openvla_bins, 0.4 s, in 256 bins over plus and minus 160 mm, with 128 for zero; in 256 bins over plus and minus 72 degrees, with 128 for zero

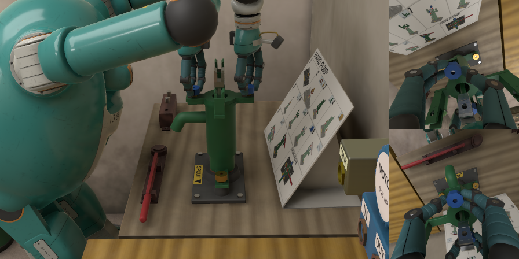R -5 -99 1357, 5 90 44, 29 -44 85, 23, tips 0 -20 145, 12 21 146, -12 20 146. L 126 -101 1349, 5 89 44, -45 42 -79, 24, tips 0 20 145, 12 -19 146, -12 -22 147. Base. Camera 757, -4 -90 -44

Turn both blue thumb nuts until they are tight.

128 128 128 130 164 146 44 128 118 131 128 137 130 128 136 130 128 128 128 130 164 146 47 128 135 130 128 123 129 128 121 130 128 128 128
